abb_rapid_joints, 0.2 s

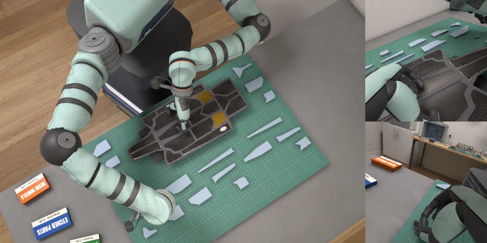R joints 125 89 -131 90 -123 141 -14, 403 -517 39, -19 -46 -86, -95 31 4, 0, tips 14 32 90, 16 43 92, 6 37 62. L joints 100 11 -65 105 77 -96 131, 386 -227 48, -24 -39 -89, -94 34 10, 26, tips 13 -12 91, 13 -66 92, 6 -37 62. Torso joints 105. Base. Camera 584 -419 1016, -17 21 -96, 78 62 0
T_ROB_R: MoveAbsJ [125.5,89.1,-130.6,90.0,-123.0,141.2,-14.3], vmax, fine, tool0;
T_ROB_R: g_MoveTo 0.0;
T_ROB_R: Set_thumb [14.4,32.2,90.5];
T_ROB_R: Set_index [15.9,42.8,91.8];
T_ROB_R: Set_middle [5.5,36.5,61.8];
T_ROB_L: MoveAbsJ [99.5,10.6,-65.4,105.3,76.6,-96.4,131.4], vmax, fine, tool0;
T_ROB_L: g_MoveTo 26.4;
T_ROB_L: Set_thumb [12.8,-12.5,90.5];
T_ROB_L: Set_index [13.0,-66.4,91.7];
T_ROB_L: Set_middle [5.6,-36.6,62.2];
Set_torso [105.1];
Set_base [0.0,0.0,0.0];

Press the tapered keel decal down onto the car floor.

T_ROB_R: MoveAbsJ [126.5,89.0,-131.3,89.9,-123.5,142.1,-15.3], vmax, fine, tool0;
T_ROB_R: g_MoveTo 0.4;
T_ROB_R: Set_thumb [14.4,37.2,90.5];
T_ROB_R: Set_index [15.6,41.8,91.7];
T_ROB_R: Set_middle [5.5,36.7,62.3];
T_ROB_L: MoveAbsJ [98.5,10.4,-66.1,105.1,75.3,-95.8,131.0], vmax, fine, tool0;
T_ROB_L: g_MoveTo 26.6;
T_ROB_L: Set_thumb [12.9,-11.8,90.5];
T_ROB_L: Set_index [13.0,-66.2,91.7];
T_ROB_L: Set_middle [5.6,-36.7,61.5];
